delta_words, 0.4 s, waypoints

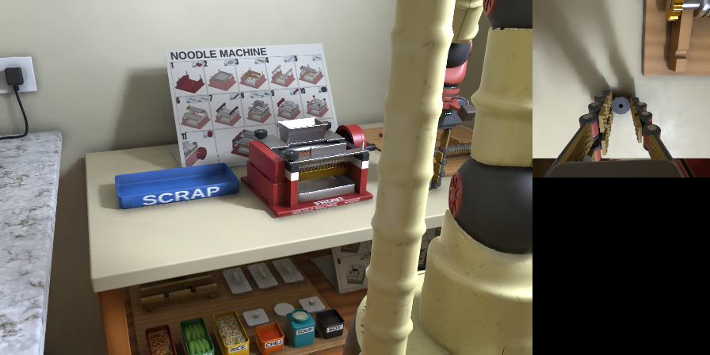R 359 407 982, 0 100 -1, 93 1 37, 26. Camera 432, 0 38 92, 100 0 0

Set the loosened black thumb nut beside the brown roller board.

R right 0 open 15
